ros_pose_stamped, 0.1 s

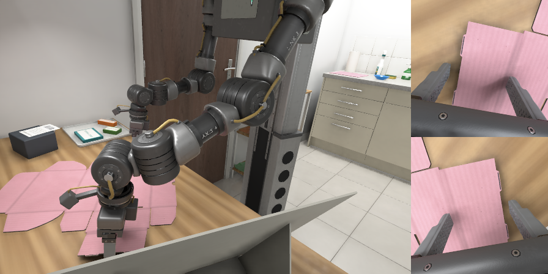R 460 -146 25, 14 2 -99, -28 -96 -6, 85. L 596 312 22, 10 -10 -99, -29 -95 7, 85. Base. Camera 611 764 468, -42 -82 -40, -90 43 6
right_pose: {position: {x: 0.4596, y: -0.1462, z: 0.0251}, orientation: {x: -0.988, y: 0.141, z: -0.065, w: 0.020}}
right_gripper: {position: 0.0848}
left_pose: {position: {x: 0.5965, y: 0.3118, z: 0.0218}, orientation: {x: 0.987, y: -0.147, z: 0.056, w: 0.041}}
left_gripper: {position: 0.0849}
base: {forward: 0.0000, left: 0.0000, turn_left: 0.000}

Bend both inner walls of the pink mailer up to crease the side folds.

right_pose: {position: {x: 0.4642, y: -0.1306, z: 0.0210}, orientation: {x: -0.988, y: 0.141, z: -0.066, w: 0.020}}
left_pose: {position: {x: 0.5921, y: 0.2964, z: 0.0166}, orientation: {x: 0.987, y: -0.147, z: 0.057, w: 0.041}}
